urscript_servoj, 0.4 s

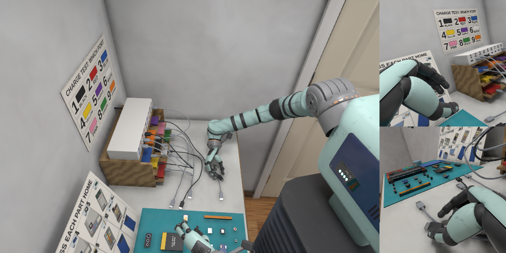R joints -8 44 -5 75 142 -86 -19, 274 -335 21, -32 76 -56, 91 41 3, 12, tips 12 22 104, 13 57 105, 5 36 62. L joints 50 38 -66 103 20 -19 83, 453 -66 208, 3 -72 -69, -78 42 -47, 26, tips 13 -20 104, 18 -58 105, 4 -58 105. Torso joints 325. Base. Camera 509 192 875, -14 -69 -71, -98 19 0
servoj([-0.1424, 0.7671, -0.0855, 1.3015, 2.4808, -1.5052, -0.3235]) # right
rq_move(217) # right
set_thumb([0.012, 0.022, 0.104]) # right
set_index([0.013, 0.057, 0.105]) # right
set_middle([0.005, 0.036, 0.062]) # right
servoj([0.8724, 0.6630, -1.1584, 1.8006, 0.3576, -0.3301, 1.4551]) # left
rq_move(174) # left
set_thumb([0.013, -0.020, 0.104]) # left
set_index([0.018, -0.058, 0.105]) # left
set_middle([0.004, -0.058, 0.105]) # left
set_torso([0.325])
set_base([0.000, 0.000, 0.0000])

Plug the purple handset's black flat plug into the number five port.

servoj([-0.1293, 0.7533, -0.0906, 1.2659, 2.4780, -1.5144, -0.3420]) # right
rq_move(218) # right
set_thumb([0.013, 0.022, 0.104]) # right
rq_move(172) # left
set_index([0.018, -0.059, 0.105]) # left
set_base([0.000, 0.000, -0.0002])
